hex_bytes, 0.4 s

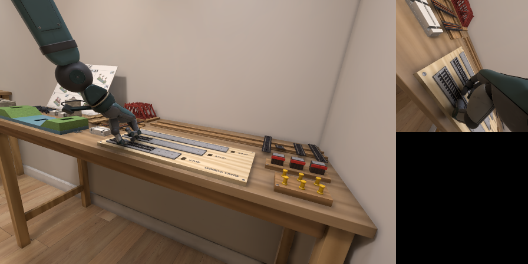R -195 210 540, 34 93 -13, 39 -2 92, 5, tips 18 32 106, 18 61 107, 6 43 72. Base. Camera 226, 2 27 96, 100 -8 0

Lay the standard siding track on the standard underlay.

8197F77FA800800800FFF8008008008008008008038017BA800800800
